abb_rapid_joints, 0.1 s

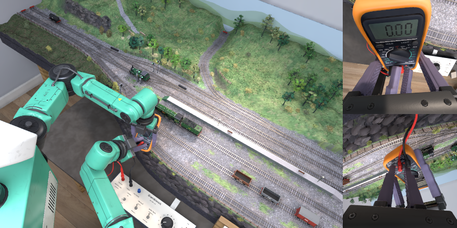R joints 74 -6 -100 104 22 -72 109, 397 263 126, 59 51 -62, -35 86 38, 18. L joints 68 77 -65 125 88 -96 -73, 408 286 105, 0 0 -100, 86 -51 0, 69. Torso joints 819. Camera 339 -249 936, 18 61 -77, 98 -18 9
T_ROB_R: MoveAbsJ [74.3,-5.8,-99.6,103.5,22.2,-72.1,109.2], vmax, fine, tool0;
T_ROB_R: g_MoveTo 18.4;
T_ROB_L: MoveAbsJ [68.4,76.7,-64.8,125.4,88.2,-96.1,-72.8], vmax, fine, tool0;
T_ROB_L: g_MoveTo 69.5;
Set_torso [819.3];

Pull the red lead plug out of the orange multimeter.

T_ROB_R: MoveAbsJ [74.3,-5.8,-99.6,103.5,22.3,-72.1,109.1], vmax, fine, tool0;
T_ROB_R: g_MoveTo 0.4;
T_ROB_L: MoveAbsJ [68.5,76.7,-64.8,125.5,88.3,-96.2,-72.6], vmax, fine, tool0;
T_ROB_L: g_MoveTo 59.6;
